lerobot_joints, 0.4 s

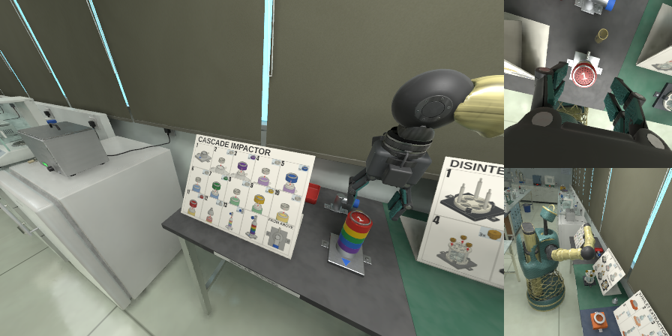R joints 152 58 61 132 -58 -89 85, 478 -227 199, 12 -3 -99, -33 -94 -1, 74. Torso joints 398. Base. Camera 141 13 471, 85 12 -51, 14 -99 0
{"j1.pos": 152.3, "j2.pos": 57.9, "j3.pos": 60.6, "j4.pos": 132.1, "j5.pos": -57.6, "j6.pos": -89.0, "j7.pos": 84.9, "grip.pos": 67, "t1.pos": 398.5, "forward.pos": 0.0, "left.pos": 0.0, "turn_left.pos": 0.0}

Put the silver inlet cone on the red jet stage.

{"j1.pos": 152.5, "j2.pos": 58.1, "j3.pos": 60.6, "j4.pos": 132.2, "j5.pos": -57.6, "j6.pos": -89.2, "j7.pos": 84.9, "grip.pos": 67, "t1.pos": 398.5, "forward.pos": -0.2, "left.pos": 0.0, "turn_left.pos": -8.7}
